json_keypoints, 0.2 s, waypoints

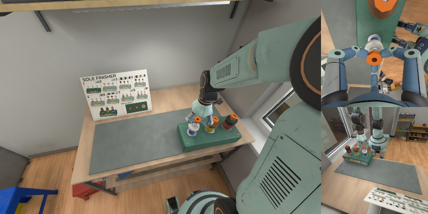R 353 -60 1010, 0 1 -100, -92 39 1, 29, tips 0 -23 132, 20 11 132, -20 11 132. Base. Camera 47 194 1534, 63 -13 -76, -21 -98 0
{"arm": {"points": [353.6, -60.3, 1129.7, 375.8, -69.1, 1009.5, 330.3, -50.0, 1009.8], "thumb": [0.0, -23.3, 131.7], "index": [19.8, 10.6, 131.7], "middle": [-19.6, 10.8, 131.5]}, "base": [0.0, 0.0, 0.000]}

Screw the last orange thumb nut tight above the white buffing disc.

{"arm": {"points": [354.4, -61.5, 1124.7, 369.9, -67.5, 1004.6, 337.9, -54.1, 1004.9], "thumb": [0.0, -18.7, 129.4], "index": [11.5, 6.9, 127.0], "middle": [-11.9, 6.7, 127.2]}, "base": [0.0, 0.2, 0.000]}
